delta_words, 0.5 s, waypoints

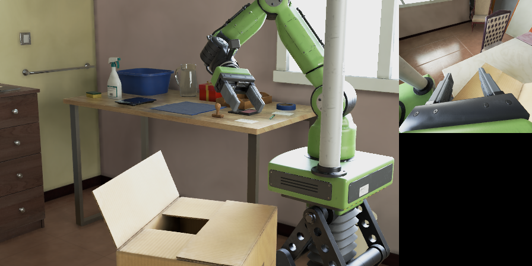R 116 233 1355, 33 51 -80, -88 -13 -45, 60. Camera 742, 0 22 98, 100 0 0

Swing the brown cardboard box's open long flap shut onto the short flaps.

R left 187 down 39 away 38 tipaway 17 cw 24 tipright 18 close 34
